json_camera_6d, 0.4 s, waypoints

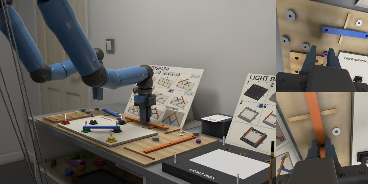R 34 133 1568, 1 99 17, -76 11 -64, 17. L -211 29 1786, 1 99 16, 65 11 -76, 28. Base. Camera 1248, -1 -99 -16
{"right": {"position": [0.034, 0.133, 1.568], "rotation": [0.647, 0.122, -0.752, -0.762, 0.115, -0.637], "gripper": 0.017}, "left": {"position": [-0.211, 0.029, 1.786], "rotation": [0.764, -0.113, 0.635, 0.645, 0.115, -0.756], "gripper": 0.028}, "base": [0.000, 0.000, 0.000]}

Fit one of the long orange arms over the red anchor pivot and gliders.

{"right": {"position": [0.023, 0.085, 1.559], "rotation": [0.674, 0.112, -0.730, -0.739, 0.115, -0.664], "gripper": 0.000}, "left": {"position": [-0.211, 0.029, 1.785], "rotation": [0.764, -0.113, 0.635, 0.645, 0.115, -0.756], "gripper": 0.028}, "base": [0.000, 0.000, 0.000]}
